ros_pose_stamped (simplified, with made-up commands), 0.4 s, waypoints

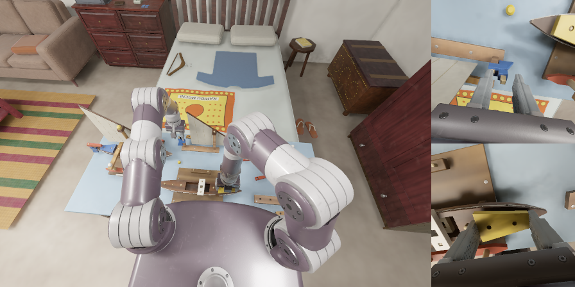R 284 -23 99, 0 0 -100, 0 -100 0, 79. L 550 260 114, 0 0 -100, 1 100 0, 34. Base. Head 5 57. Camera 13 7 915, 54 5 -84, 9 -100 0
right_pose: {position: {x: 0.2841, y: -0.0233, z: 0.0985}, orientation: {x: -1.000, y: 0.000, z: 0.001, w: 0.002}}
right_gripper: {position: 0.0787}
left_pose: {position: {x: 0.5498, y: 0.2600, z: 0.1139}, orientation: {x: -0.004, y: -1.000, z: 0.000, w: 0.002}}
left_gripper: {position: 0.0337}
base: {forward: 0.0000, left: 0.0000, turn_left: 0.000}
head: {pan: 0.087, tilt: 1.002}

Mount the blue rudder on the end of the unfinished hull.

right_pose: {position: {x: 0.2832, y: -0.0233, z: 0.0886}, orientation: {x: -1.000, y: 0.003, z: -0.001, w: 0.001}}
right_gripper: {position: 0.0688}
left_pose: {position: {x: 0.5497, y: 0.2594, z: 0.0955}, orientation: {x: 0.002, y: -1.000, z: -0.001, w: -0.001}}
base: {forward: -0.0003, left: -0.0004, turn_left: 0.000}
